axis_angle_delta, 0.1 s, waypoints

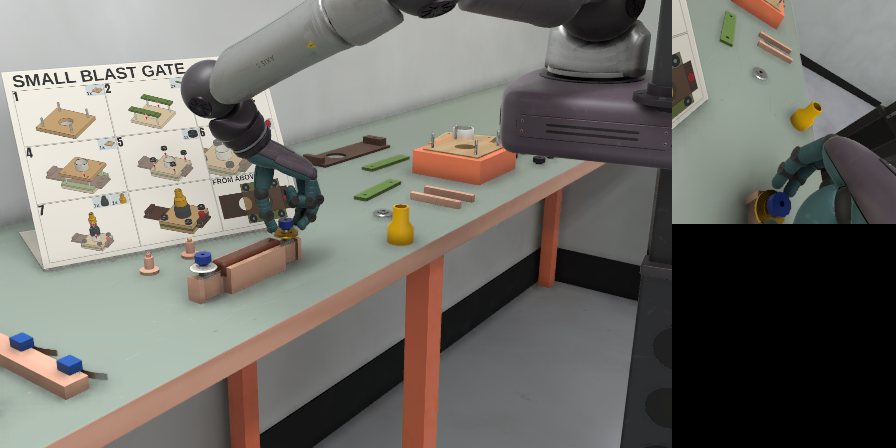R 448 185 63, 0 0 -100, -56 -83 0, 29, tips 15 25 124, 24 69 125, 7 69 125, -10 40 66, -21 39 59. Base. Camera -133 1173 448, 43 -84 -32, -89 -45 0

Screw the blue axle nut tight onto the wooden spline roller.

position: 0.0 0.0 0.0; rotation: 0.11 0.05 -0.99 1.0; gripper: 2.4; thumb: 0.0 0.5 0.0; index: 0.0 -0.4 0.0; middle: 0.0 -0.5 0.0; ring: 0.0 0.0 -0.1; little: 0.0 0.0 -0.1
base: 0.0 0.0 0.0
